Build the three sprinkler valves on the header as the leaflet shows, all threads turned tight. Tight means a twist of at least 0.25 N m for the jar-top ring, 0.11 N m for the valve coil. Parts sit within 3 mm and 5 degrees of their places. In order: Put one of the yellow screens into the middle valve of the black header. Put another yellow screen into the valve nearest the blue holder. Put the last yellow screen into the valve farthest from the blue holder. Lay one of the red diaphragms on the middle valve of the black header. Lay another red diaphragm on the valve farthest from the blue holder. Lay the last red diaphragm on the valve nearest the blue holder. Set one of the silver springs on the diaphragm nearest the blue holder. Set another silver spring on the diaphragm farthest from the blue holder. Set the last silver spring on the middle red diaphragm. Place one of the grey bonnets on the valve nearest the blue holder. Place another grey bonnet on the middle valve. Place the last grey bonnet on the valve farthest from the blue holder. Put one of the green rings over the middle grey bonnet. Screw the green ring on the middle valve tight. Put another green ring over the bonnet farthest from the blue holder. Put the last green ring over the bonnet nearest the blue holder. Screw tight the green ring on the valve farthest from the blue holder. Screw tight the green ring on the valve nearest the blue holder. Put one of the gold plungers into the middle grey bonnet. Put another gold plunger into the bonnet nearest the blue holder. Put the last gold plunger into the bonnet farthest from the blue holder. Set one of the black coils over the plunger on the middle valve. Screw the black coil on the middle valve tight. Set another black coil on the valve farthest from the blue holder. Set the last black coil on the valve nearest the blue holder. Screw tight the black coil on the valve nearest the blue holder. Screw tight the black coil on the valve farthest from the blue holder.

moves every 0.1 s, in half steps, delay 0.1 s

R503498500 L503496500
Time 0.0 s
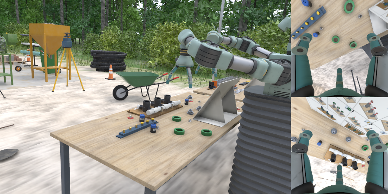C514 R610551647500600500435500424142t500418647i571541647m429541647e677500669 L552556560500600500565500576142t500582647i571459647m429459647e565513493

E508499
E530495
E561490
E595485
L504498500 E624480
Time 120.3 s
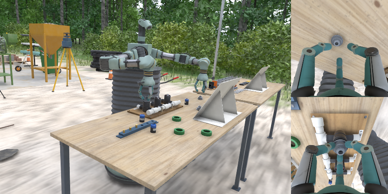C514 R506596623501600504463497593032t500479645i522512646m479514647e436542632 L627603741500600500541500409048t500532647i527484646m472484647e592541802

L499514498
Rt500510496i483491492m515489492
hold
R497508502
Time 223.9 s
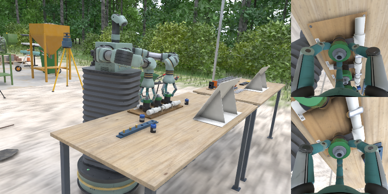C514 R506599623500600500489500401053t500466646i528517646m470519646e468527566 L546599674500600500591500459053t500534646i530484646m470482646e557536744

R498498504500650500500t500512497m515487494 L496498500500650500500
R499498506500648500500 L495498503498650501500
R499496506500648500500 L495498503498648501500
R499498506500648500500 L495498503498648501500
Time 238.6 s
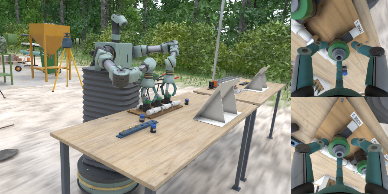C514 R506599623500600500544500590069t500457647i536521646m463522647e465555569 L546599675500600500428500570069t500542646i537478647m463478646e555512738

R497448502 L498448501500494500500
R497442499500498500500t500507500i495497501m506496500 L500440504500488500500t500494500i494504500m505503500
R495444489500494500500t500512500i490494501m510494500 L507438515500480500500t500489500i490506500m510506500
R492456472500494500500t500512500i490494500m511494500 L515444528500476500500t500489500i490506500m510506500
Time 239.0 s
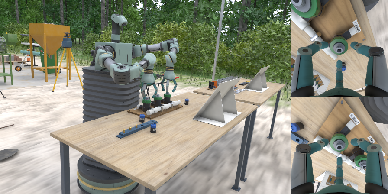C514 R506591623500600500543500590063t500461647i534520647m466520647e466550568 L546591675500600500425500567063t500539646i534480647m465479646e554507740

R486466447500492500500t500512500i489494500m511494500 L528450548500474500500t500499500i497502500m502502500
R481478425500492500500t500512500i489493500m511494500 L542458566500472500500t500495499i492505498m507504498
R474488403500492500500t500503499i496498499m504498499 L553464585500472500500t500499500i499500500m501500500
R470498384500494500500t500502500i498499500m502499500 L565470599500472500500t500495499i494503498m506503499
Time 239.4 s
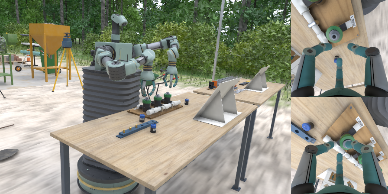C514 R503586613500600501539500592032t500477647i521512647m479512647e460545564 L552583683500600500416500554044t500531646i525486646m474485646e553502748

R467506372497494499500t500502499i497498499m503498499 L571474612500474500500t500500501i501499501m499500501
R464514364497494499500t500508497i490494496m509494496 L576480617500474500500t500498500i497502500m502502500
R463520363498492501500t500501500i499499500m501499500 L578484619500474500500t500500501i502499501m499500501
R463526360500492500500t500503499i496498498m504497498 L576488617502472499500
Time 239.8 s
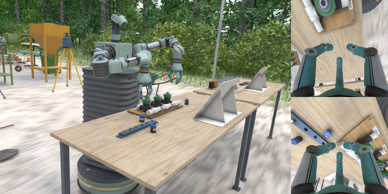C514 R498587591500600500535500594020t500481645i515509645m485509645e440541557 L564579702499600499408500540040t500529646i523486646m475486646e550501767

R465528359500492500500t500498502i502501502m498501502 L572490611502472499500
R462532358499494498500t500501500i498499500m501499500 L566492600502472499500
R464534360497494499500t500499501i502501501m498501501 L556494585500474500500
R464536364497492499500i501501501m499501501 L543496568500476500500
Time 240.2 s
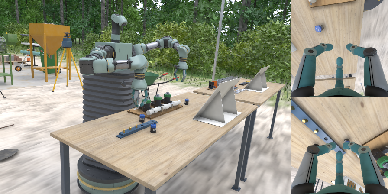C514 R491593566500600501531499595021t500481646i516509646m484509646e423539555 L577577720500600500403500523042t500529647i525485646m475485647e546503781

R468536378498492501500 L530496547502478499500
R473536397498492501500 L516496530502484499500
R478536420497492499500 L507496515
R483532440497492499500 L502498506
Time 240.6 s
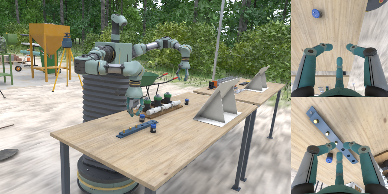C514 R486600545500600501526500596024t500480646i517510647m483510647e416538556 L582577728500600500401500512042t500529647i525485646m475485647e544504786

R487530461499494498500
R492524477500494500500
R495520489500494500500
R498514497
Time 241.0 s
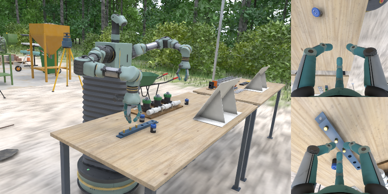C514 R484605538500600500522500597024t500480646i517510647m483510647e416540556 L583577728500600500401500511042t500529647i525485646m475485647e544504786

R500508500
hold
hold
hold
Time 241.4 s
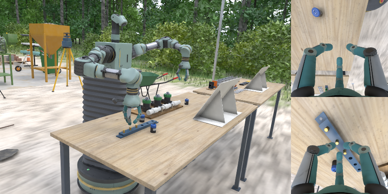C514 R484607537500600500521500598024t500480646i517510647m483510647e416541556 L583577728500600500401500511042t500529647i525485646m475485647e544504786

hold
hold
hold
R498494501
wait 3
R498506497
R496514493
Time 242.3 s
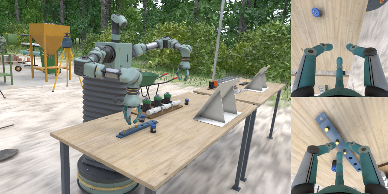C514 R484607537500600500521500598024t500480646i517510647m483510647e416540556 L583577728500600500401500511042t500529647i525485646m475485647e544504786

R497522492
R497524492
R500524496
R499522498t500504500i496498500m504498500
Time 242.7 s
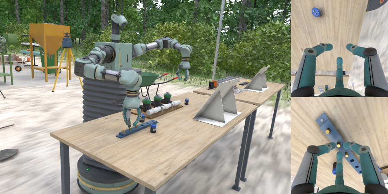C514 R484610536500600500521500598024t500480646i517510647m483510647e417542556 L583577728500600500401500511042t500529647i525485646m475485647e544504786

R498516501i496497500
R498510501t500505500i495497500m504497500
Rt500504500i495497500m504497500
R499500503t500504500m504497500
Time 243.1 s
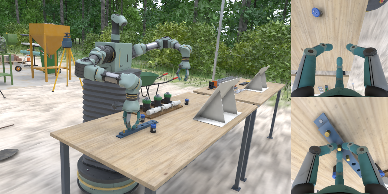C514 R484614535500600500521500598016t500484646i513508647m486508647e417543556 L583577728500600500401500511042t500529647i525485646m475485647e544504786

Rt500501500i497498499m503499499
R498496504t500505498i492495496m508496496
R498486501t500510495i487492492m513493492
R498476501t500513493i484491489m515491490
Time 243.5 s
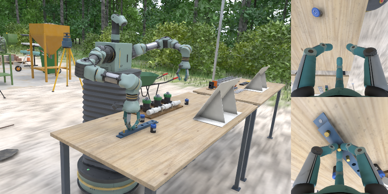C514 R484615535500600500521500598008t500487646i510505647m489506646e417543556 L583577728500600500401500511042t500529647i525485646m475485647e544504786

R498458501i485492490
R499446506t500511494m514492491
R501440513
R508440528
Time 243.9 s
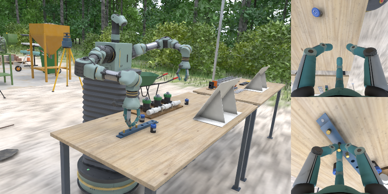C514 R484609535500600500521500598006t500489646i509505646m490505646e416541556 L583577728500600500401500511042t500529647i525485646m475485647e544504786

R516446551
R525448574
R534454599
R540456616
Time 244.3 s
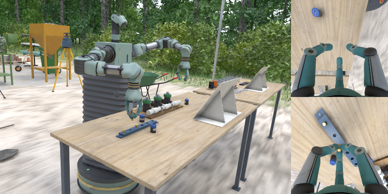C514 R486600542500600500521500598006t500489646i509505646m490505646e417539556 L583577728500600500401500511042t500529647i525485646m475485647e544504786

R546460632e551500498
R549464642e571502500
R550466646500500500500i486493491m513491491
R551470648
